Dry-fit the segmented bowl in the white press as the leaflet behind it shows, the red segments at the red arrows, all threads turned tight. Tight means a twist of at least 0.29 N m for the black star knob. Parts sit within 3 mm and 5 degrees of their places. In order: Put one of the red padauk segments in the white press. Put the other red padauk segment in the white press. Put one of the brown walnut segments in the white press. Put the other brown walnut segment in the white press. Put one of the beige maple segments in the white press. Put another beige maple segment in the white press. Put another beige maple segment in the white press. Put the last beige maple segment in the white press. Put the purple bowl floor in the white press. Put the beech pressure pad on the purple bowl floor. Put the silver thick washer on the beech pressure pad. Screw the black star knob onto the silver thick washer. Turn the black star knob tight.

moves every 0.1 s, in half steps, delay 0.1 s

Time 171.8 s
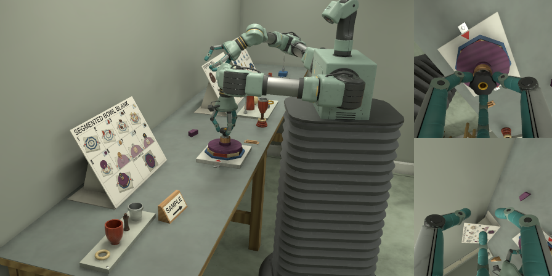C522 R507611751418557495553572456052t500466646i529517646m470517646e606595799 L521666686500600500412500547042t500529646i524485646m474486646e527595616

L501500496500638500500
L501500496500638500500
L501500496499638502500
L501500496500638500500
L501500496500638500500
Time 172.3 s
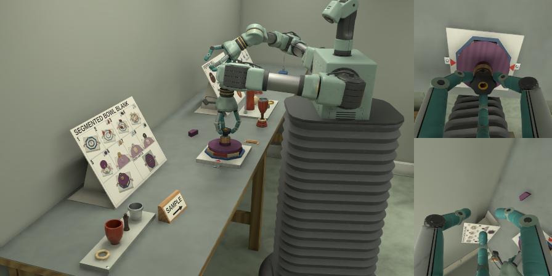C522 R507611751418557495553572456052t500466646i529517646m470517646e606595799 L522666686500600500501500600042t500529646i525485646m475486646e527591617

L501500496500638500500
L501500496499638502500
L501500496499638502500
L501500496500638500500
L501500498500638500500
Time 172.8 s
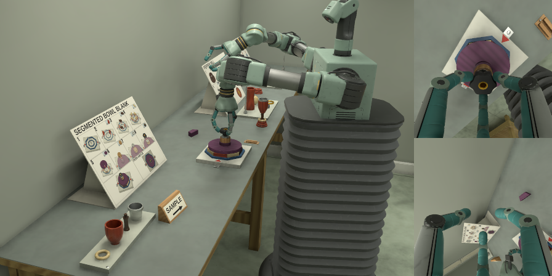C522 R507611751418557495553572456052t500466646i529517646m470517646e606595799 L522666686500600500579500561042t500529646i525486646m475486646e528586618

L501500498500638500500
L501500498499634502500
L501500496499616502500
L503500497499590502500t500489496i487509494m514506495
L503500497500554500500t500496499i495503499m505502499
